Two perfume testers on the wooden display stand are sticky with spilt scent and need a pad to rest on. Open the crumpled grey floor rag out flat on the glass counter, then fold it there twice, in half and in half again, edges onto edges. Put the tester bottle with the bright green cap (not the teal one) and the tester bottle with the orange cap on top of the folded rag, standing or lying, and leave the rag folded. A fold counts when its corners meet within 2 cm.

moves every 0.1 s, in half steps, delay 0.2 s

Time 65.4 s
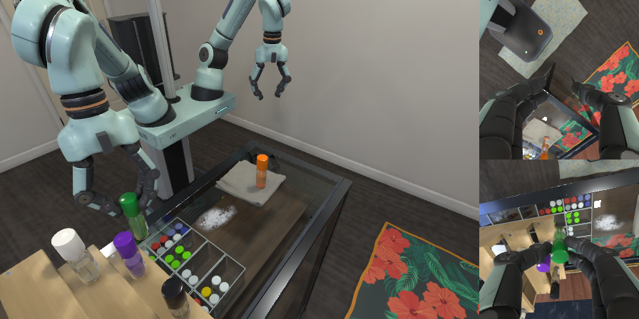C538 R449586333510598486579501561020t500477676i515518677m485521677e394510419 L525593472500600500599500511046t500535677i515466678m485467678e517503558

R573512597m500489497
R575512598503500499500t500512496i500491497m500490497
R575510598t500510497i500492498m500492498
R574510595t500512496i500491497m500490497
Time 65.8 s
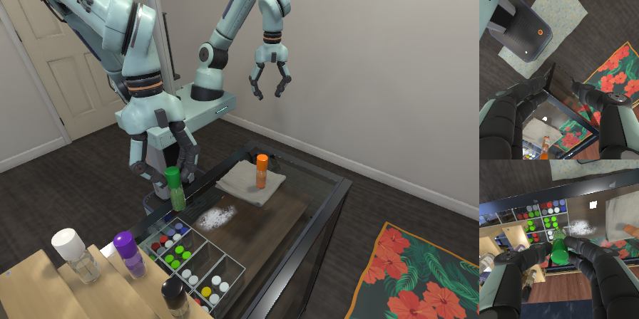C538 R465588354510598486579501561019t500477676i515517677m485521677e396504426 L525593472500600500599500511046t500535677i515466678m485467678e517503558

R574512595t500513495i500490496m500489496
R574512595
R574514595
R569516591
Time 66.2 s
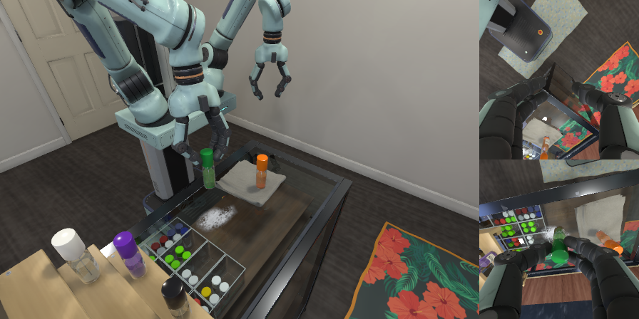C538 R481590374510598486579500561019t500477676i515517677m485521677e401502430 L525593472500600500599500511046t500535677i515466678m485467678e517503558

R562518582e530504498
R546526559
R529538538
R513546517
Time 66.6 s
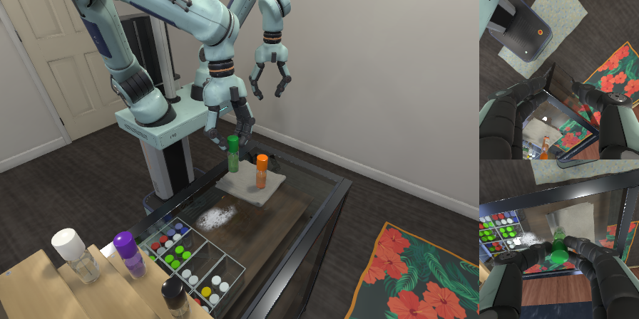C538 R495594393510599486579500561019t500477676i515517677m485521677e408503430 L525593472500600500599500511046t500535677i515466678m485467678e517502558

R502548505
R498536499
R498524499
R500510500
